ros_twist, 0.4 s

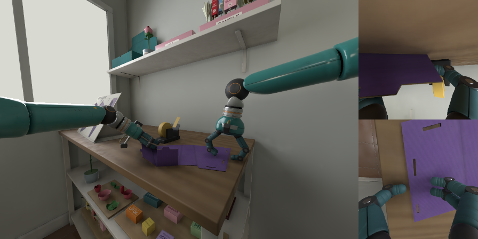R 577 -208 3, 8 12 -99, 53 83 14, 44, tips 0 -31 129, 12 30 131, -12 30 131. L 731 40 17, 32 -75 -58, 94 35 7, 44, tips 0 31 129, 12 -30 131, -12 -30 131. Base. Camera 185 -9 177, 99 -10 -10, -10 -99 0

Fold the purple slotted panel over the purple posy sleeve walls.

right_twist: {linear: {x: 0.011, y: 0.016, z: 0.000}, angular: {x: 0.00, y: 0.00, z: 0.00}}
right_gripper: {position: 0.044}
right_thumb: {thumb_x: 0.000, thumb_y: 0.000, thumb_z: 0.000}
right_index: {index_x: 0.000, index_y: 0.000, index_z: 0.000}
right_middle: {middle_x: 0.000, middle_y: 0.000, middle_z: 0.000}
left_twist: {linear: {x: 0.000, y: 0.000, z: 0.000}, angular: {x: 0.00, y: 0.00, z: 0.00}}
left_gripper: {position: 0.051}
left_thumb: {thumb_x: 0.000, thumb_y: 0.000, thumb_z: 0.000}
left_index: {index_x: 0.000, index_y: 0.000, index_z: 0.000}
left_middle: {middle_x: 0.000, middle_y: 0.000, middle_z: 0.000}
cmd_vel: {linear: {x: 0.000, y: 0.000}, angular: {z: 0.000}}
